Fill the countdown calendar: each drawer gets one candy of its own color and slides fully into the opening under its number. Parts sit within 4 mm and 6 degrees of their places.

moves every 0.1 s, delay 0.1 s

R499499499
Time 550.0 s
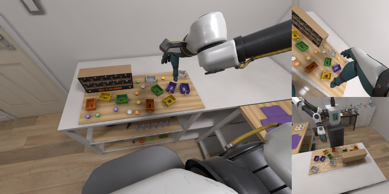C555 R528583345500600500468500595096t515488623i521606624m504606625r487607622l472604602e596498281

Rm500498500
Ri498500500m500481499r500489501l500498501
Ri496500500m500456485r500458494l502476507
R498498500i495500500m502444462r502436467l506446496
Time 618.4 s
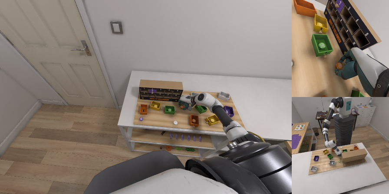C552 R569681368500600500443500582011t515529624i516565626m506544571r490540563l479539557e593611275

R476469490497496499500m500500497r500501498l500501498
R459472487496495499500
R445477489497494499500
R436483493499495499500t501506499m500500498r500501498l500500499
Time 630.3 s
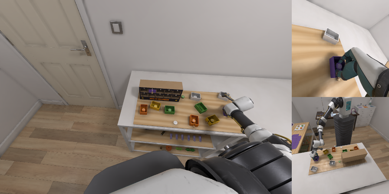C552 R650678358500600500576500566015t515525624i516567625m506543567r490541560l479540554e605602269

Rt500498500i500502500m500500504r500500502l500500502
Ri500502500
Rt500498500i499502500m500500502r500500502
Ri499502500m500500501r500500502l500500501
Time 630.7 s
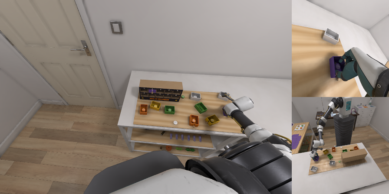C552 R650678358500600500576500566017t515524624i516570625m506543570r490541561l478540556e605602269

R498495499t500497500i499502500l500499501
R498490499i500502500
R498486499
R499483499m500500501r500500501l501500501
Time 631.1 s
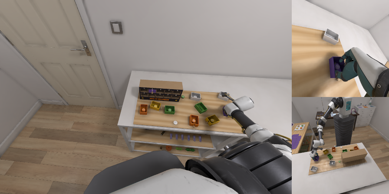C552 R650676358500600500576500566020t515522624i515572625m506543571r490541563l478540557e606600268

R499485500t500501500m500500502r500500502
Rm500500502l501500502
Rm500500502
R498498499r500500501
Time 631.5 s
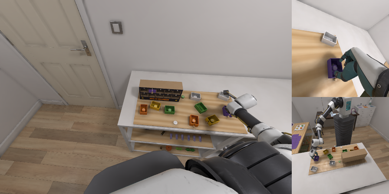C552 R650672358500600500575500566021t515522624i515572625m506543573r490541565l479540558e609596267

hold
Rm500501501
hold
hold
R499497499
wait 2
